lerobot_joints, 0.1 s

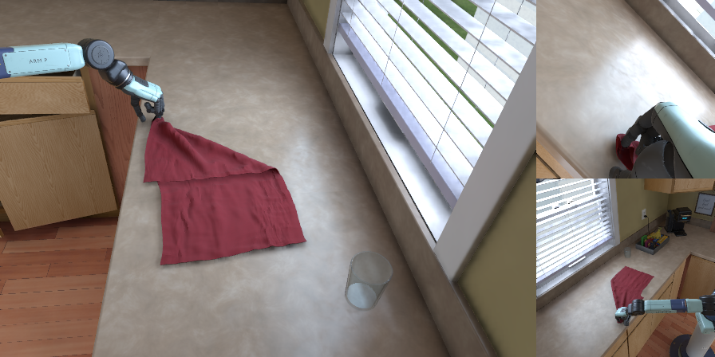R joints 44 -56 123 63 28 48 29, -146 704 934, 0 0 -100, 42 91 0, 15, tips 15 25 124, 15 68 126, 6 43 74, -10 41 63, -22 39 58. Camera 807 187 1614, -51 56 -65, 70 72 7
{"j1.pos": 44.3, "j2.pos": -55.5, "j3.pos": 122.7, "j4.pos": 63.3, "j5.pos": 27.6, "j6.pos": 47.9, "j7.pos": 28.7, "grip.pos": 16, "thumb_x.pos": 14.9, "thumb_y.pos": 25.4, "thumb_z.pos": 124.4, "index_x.pos": 15.0, "index_y.pos": 68.3, "index_z.pos": 125.5, "middle_x.pos": 6.3, "middle_y.pos": 43.2, "middle_z.pos": 73.7, "ring_x.pos": -10.2, "ring_y.pos": 40.8, "ring_z.pos": 63.2, "little_x.pos": -21.7, "little_y.pos": 39.3, "little_z.pos": 57.6}

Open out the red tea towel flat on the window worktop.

{"j1.pos": 44.3, "j2.pos": -55.5, "j3.pos": 122.7, "j4.pos": 63.3, "j5.pos": 27.6, "j6.pos": 47.9, "j7.pos": 28.7, "grip.pos": 16, "thumb_x.pos": 15.4, "thumb_y.pos": 25.0, "thumb_z.pos": 124.0, "index_x.pos": 15.1, "index_y.pos": 67.6, "index_z.pos": 125.8, "middle_x.pos": 6.3, "middle_y.pos": 43.2, "middle_z.pos": 74.5, "ring_x.pos": -10.2, "ring_y.pos": 40.7, "ring_z.pos": 65.7, "little_x.pos": -21.4, "little_y.pos": 39.5, "little_z.pos": 58.6}
